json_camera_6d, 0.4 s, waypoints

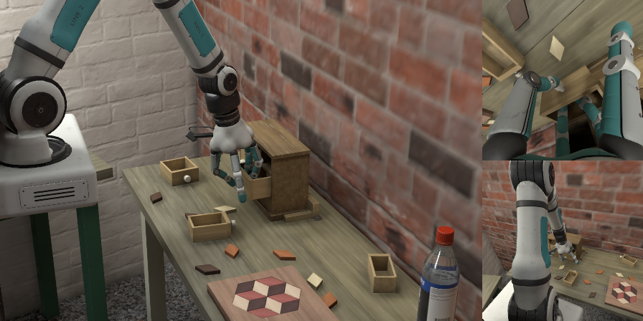R -1 41 1796, 20 87 45, 92 -32 22, 25, tips 0 -21 146, 100 -33 140, 12 16 146, -12 16 146, -89 -29 145. Base. Camera 1579, 0 -92 -40
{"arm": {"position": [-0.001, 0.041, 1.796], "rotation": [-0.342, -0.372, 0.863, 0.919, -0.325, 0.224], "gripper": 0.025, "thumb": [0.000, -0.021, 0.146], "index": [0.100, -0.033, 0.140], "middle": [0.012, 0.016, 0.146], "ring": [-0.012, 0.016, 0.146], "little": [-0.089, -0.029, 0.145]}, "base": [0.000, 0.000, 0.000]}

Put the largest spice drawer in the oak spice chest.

{"arm": {"position": [0.000, 0.040, 1.797], "rotation": [-0.341, -0.373, 0.863, 0.918, -0.328, 0.221], "gripper": 0.017, "thumb": [0.000, -0.019, 0.145], "index": [0.099, -0.032, 0.141], "middle": [0.012, 0.015, 0.145], "ring": [-0.011, 0.015, 0.145], "little": [-0.090, -0.029, 0.145]}, "base": [0.000, 0.000, 0.000]}
